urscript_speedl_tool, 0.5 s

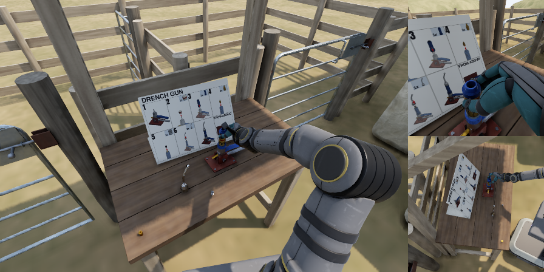R 76 542 597, -62 70 36, 51 1 86, 21, tips 13 22 104, 16 55 105, 3 56 105. Base. Camera 710, 0 68 73, 100 0 0

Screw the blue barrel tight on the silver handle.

speedl(in_tool([0.001, -0.001, -0.002, -0.81, 0.01, 0.79]), a=5)
rq_move(235)
set_thumb([0.000, 0.000, 0.000])
set_index([0.000, 0.000, 0.000])
set_middle([0.000, 0.000, 0.000])
set_base([0.000, 0.000, 0.000])
